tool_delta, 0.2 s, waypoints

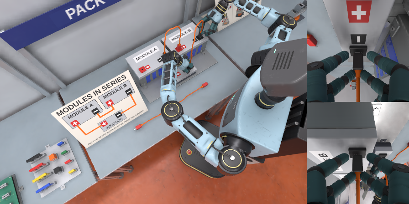R 258 841 805, -54 78 -33, 53 1 -85, 29, tips 19 -23 131, 19 22 131, -19 11 129, -19 -10 129. L 161 911 614, 52 78 34, -53 -1 85, 29, tips 19 22 131, 19 -22 131, -19 -10 128, -19 11 128. Base. Camera 1012, -5 92 38, 100 6 0

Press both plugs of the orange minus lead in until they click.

R509499510499501501499t500500500i500500500m500482491r500518492 L508500509501502500499t500500500i500500500m500518491r500482491 B500500500
